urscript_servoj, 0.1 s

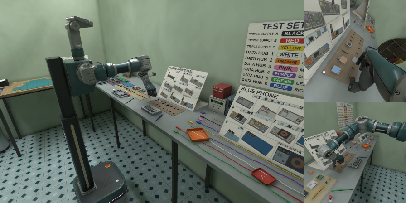R joints 96 15 -117 83 -96 102 -20, 553 -96 48, 2 -4 -100, -6 -100 4, 28, tips 16 15 110, 17 71 108, 6 44 74, -10 40 66, -22 39 60. Torso joints 693. Base. Camera -192 -1189 565, 51 76 -39, 82 -58 -5
servoj([1.6698, 0.2681, -2.0358, 1.4484, -1.6745, 1.7840, -0.3454])
rq_move(181)
set_thumb([0.016, 0.015, 0.110])
set_index([0.017, 0.071, 0.108])
set_middle([0.006, 0.044, 0.074])
set_ring([-0.010, 0.040, 0.066])
set_little([-0.022, 0.039, 0.060])
set_torso([0.693])
set_base([0.000, 0.000, 0.0000])

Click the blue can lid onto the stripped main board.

servoj([1.6616, 0.2412, -2.0242, 1.4104, -1.6707, 1.7802, -0.3545])
rq_move(209)
set_thumb([0.017, 0.025, 0.107])
set_index([0.017, 0.068, 0.108])
set_ring([-0.010, 0.040, 0.067])
set_little([-0.021, 0.039, 0.060])
set_base([0.000, 0.000, -0.0002])
